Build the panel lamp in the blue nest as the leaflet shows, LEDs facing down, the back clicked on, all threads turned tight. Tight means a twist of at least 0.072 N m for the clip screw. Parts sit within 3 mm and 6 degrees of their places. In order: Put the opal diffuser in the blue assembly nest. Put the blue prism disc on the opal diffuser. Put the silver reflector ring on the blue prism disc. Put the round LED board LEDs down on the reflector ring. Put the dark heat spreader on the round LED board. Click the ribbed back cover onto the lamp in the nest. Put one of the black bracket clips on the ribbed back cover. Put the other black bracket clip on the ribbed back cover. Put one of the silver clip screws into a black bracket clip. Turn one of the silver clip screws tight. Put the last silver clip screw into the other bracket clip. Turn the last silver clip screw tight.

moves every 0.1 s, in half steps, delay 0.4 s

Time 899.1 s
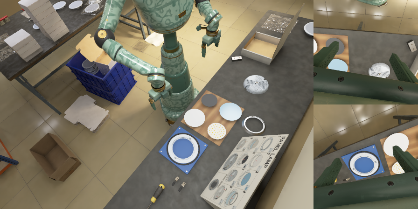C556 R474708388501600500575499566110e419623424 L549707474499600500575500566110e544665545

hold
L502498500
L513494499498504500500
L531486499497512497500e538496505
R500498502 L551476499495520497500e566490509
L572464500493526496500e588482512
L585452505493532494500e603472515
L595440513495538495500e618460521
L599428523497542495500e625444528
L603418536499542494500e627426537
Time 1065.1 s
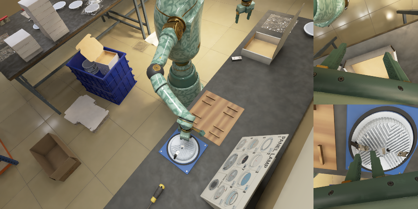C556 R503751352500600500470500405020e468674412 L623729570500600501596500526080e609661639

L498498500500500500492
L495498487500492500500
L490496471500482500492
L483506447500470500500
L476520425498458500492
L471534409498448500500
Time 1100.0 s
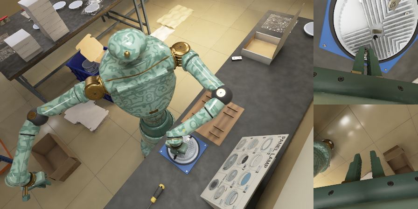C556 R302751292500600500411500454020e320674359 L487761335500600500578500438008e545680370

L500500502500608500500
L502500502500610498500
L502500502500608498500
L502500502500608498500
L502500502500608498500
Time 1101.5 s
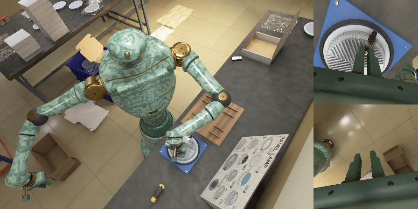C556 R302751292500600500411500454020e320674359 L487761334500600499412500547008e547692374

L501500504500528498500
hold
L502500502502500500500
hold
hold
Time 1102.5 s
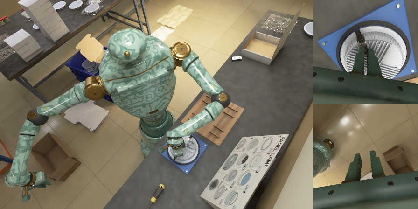C556 R302751292500600500411500454020e320673359 L487761334499600500480500598008e546695375

L500500500500454500500
L502498500500424500500
L500498500500404500500
L500498500500396502500
L500500502500394502500
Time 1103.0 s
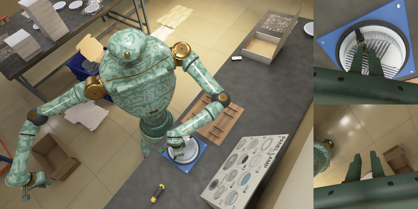C556 R302751292500600500411500454020e320674359 L487761335499600500475500597014e547695375

L500500502500392502500e500478492
L500498500500392502500
L500498500500394502500
L500498500500392500500
L500498500502392500500
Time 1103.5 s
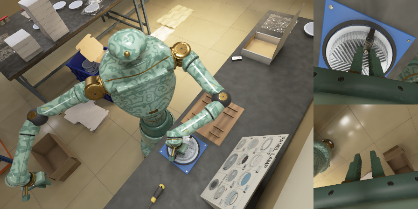C556 R302751292500600500411500454020e320674359 L487761335500600500410500543014e547692374

L500498500500392502500
L500500502500394502500
L500500502500392502500
L500498502500392500500
L500500502502392500500
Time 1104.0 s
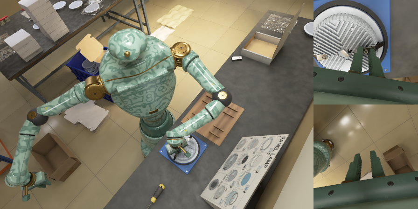C556 R302751292500600500411500454020e320673359 L487761334500600500416500445014e546687372

L500498500500392502500
L502500500500392502500
L502498500500394502500
L500498500500392502500
L498498502500392502500
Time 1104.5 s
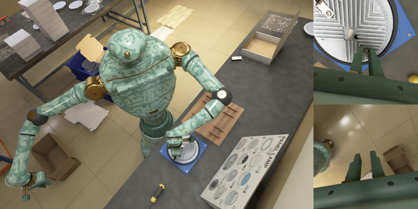C556 R302751292500600500411500454020e320673359 L487761335500600500502500400014e546683371

L500500502500392502500
L500500502502392502500
L500498500502394502500
L500498500500394502500
L502500500500392500500
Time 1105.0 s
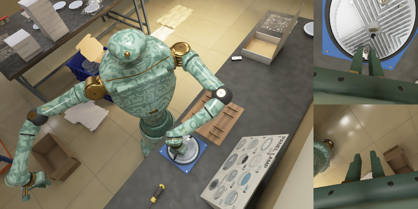C556 R302751292500600500411500454020e320674359 L487761335500600499586500450014e545678369

L500498500500400500500
L500500502500412502500e491478494
L500500502500438502500
L500498502500472500500
L500498500500494500500
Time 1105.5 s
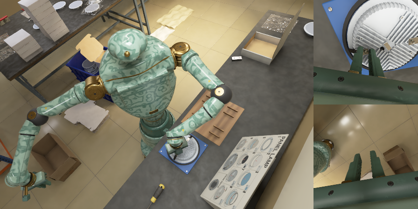C556 R302751292500600500411500454020e320673359 L487761335500600500588500547014e543674368

hold
hold
L500498502500502500487
hold
L502500500500500500500
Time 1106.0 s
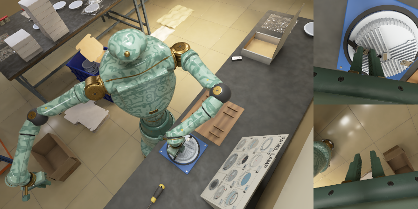C556 R302751292500600500411500454020e320673359 L487761335500600500557500582014e542670367

L502500500
L502500502500518500500
L502500502500550500500
L500500502500582498500
L500498502500602498500
L500498500500612500500
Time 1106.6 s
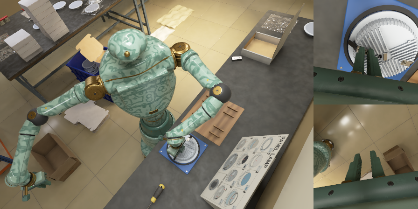C556 R302751292500600500411500454020e320673359 L487761335500600500559500581008e542671367

L502498500500614500500
L502500500500614498500
L500500500500616498500
L500498502498616498500
L500498502498618498500
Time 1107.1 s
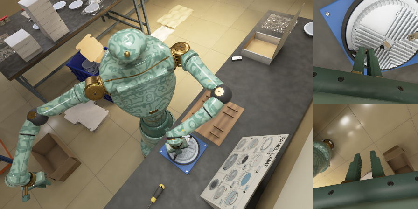C556 R302751292500600500411500454020e320674359 L487761335499600500600501507008e544676369

L500500502500616498500
L500500500500616498500
L500498500500614500500
L500498502500616500500
L500498502498616498500
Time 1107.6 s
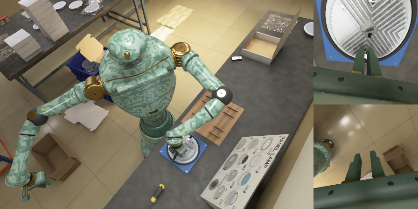C556 R302751292500600500411500454020e320674359 L487761335500600500561500421008e545680370

L502500502498616498500
L502500502500614498500
L501500504500616498500
L501500504500616498500
L501500504502616498500
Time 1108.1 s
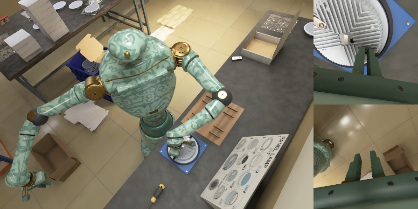C556 R302751292500600500411500454020e320673359 L487761334500600500456500410008e546685371

L501500504502618498500
L502500502500616498500
L502498502500616498500
L502498500500618500500
L502498500500610500500
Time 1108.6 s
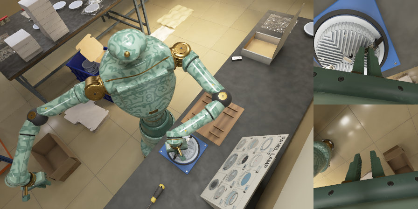C556 R302751292500600500411500454020e320674359 L487761334500600500400500497008e547689373

L502500500500594498500
L500498500498568498500
L500498500500532500500
hold
hold
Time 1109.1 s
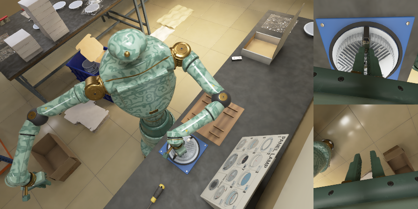C556 R302751292500600500411500454020e320673359 L487761335500600500457500590008e547694375

L500500502500500500513
hold
hold
hold
hold
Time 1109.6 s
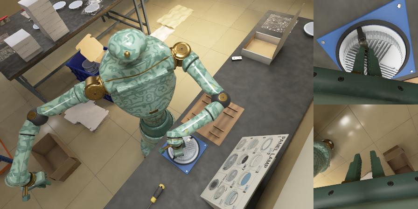C556 R302751292500600500411500454020e320673359 L487761334500600500478500598007e547695375

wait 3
L500496500
L500486500
L500470502
L500450502
L500432500
L500420500
L500418500
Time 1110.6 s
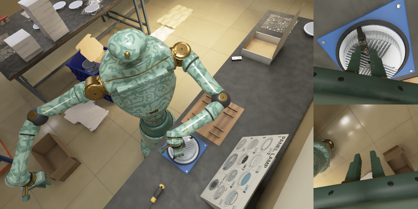C556 R302751292500600500411500454020e320674359 L487760335500600500478500598021e547694374

L500434502
L502456502
L500476502
hold
hold
